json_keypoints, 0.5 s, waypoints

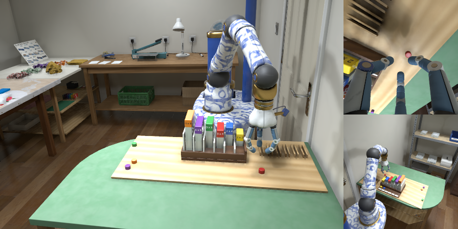R 556 164 95, 0 -1 -100, 100 0 0, 37, tips 0 -26 147, 23 14 146, -23 13 147. Base. Camera 1473 51 596, -91 -19 -38, -18 98 -5
{"arm": {"points": [556.3, 164.9, 215.5, 527.5, 164.3, 95.6, 584.4, 164.1, 95.4], "thumb": [0.0, -26.0, 146.9], "index": [23.0, 13.5, 146.5], "middle": [-23.2, 13.1, 146.6]}, "base": [0.0, 0.0, 0.000]}

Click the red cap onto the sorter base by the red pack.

{"arm": {"points": [570.7, 171.2, 161.0, 542.1, 171.5, 41.0, 599.0, 171.3, 41.0], "thumb": [0.0, -26.1, 146.9], "index": [23.0, 13.6, 146.4], "middle": [-23.3, 13.1, 146.5]}, "base": [0.0, -0.1, 0.000]}
